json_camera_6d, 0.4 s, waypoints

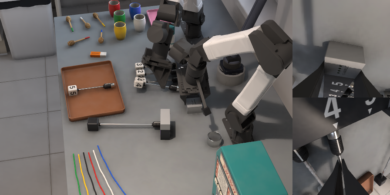R 60 -43 1705, -26 95 20, 13 23 -96, 5. L 158 14 1644, -1 42 91, -99 9 -5, 50. Camera 1115, -2 -75 -66
{"right": {"position": [0.060, -0.043, 1.705], "rotation": [0.958, 0.223, 0.179, 0.126, 0.233, -0.964], "gripper": 0.005}, "left": {"position": [0.158, 0.014, 1.644], "rotation": [0.101, 0.903, -0.417, -0.995, 0.086, -0.054], "gripper": 0.050}}

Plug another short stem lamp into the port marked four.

{"right": {"position": [0.066, -0.042, 1.706], "rotation": [0.959, 0.218, 0.180, 0.128, 0.236, -0.963], "gripper": 0.000}, "left": {"position": [0.158, 0.014, 1.644], "rotation": [0.101, 0.904, -0.416, -0.995, 0.087, -0.055], "gripper": 0.040}}
